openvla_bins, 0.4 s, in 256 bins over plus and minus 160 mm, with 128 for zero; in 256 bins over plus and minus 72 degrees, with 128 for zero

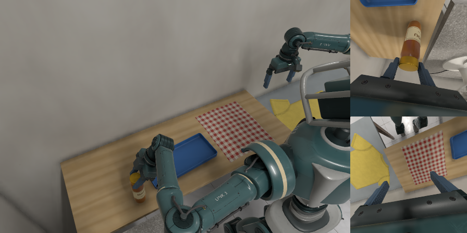R 446 -150 1060, 1 68 73, -94 26 -23, 110. L -153 239 925, -54 69 49, 29 69 -66, 49. Base. Camera 998, -1 -68 -73

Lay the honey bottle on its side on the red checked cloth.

128 128 128 128 128 128 255 128 130 130 128 128 128 175 128 128 128
